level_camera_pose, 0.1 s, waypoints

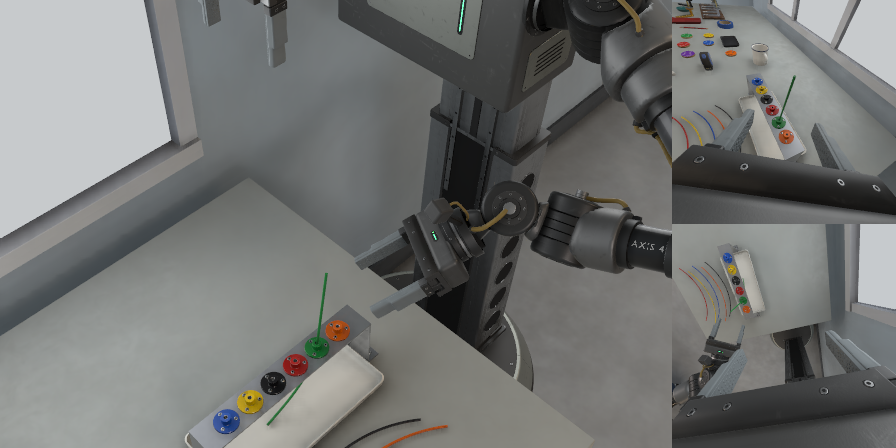R -111 556 826, 0 100 0, -70 0 71, 110. L 50 855 682, -85 48 -22, -21 7 98, 80. Camera 1078, 0 73 68, 100 0 0
R472639457500600500430500571110 L513714420415548478479507598080

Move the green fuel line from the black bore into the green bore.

done
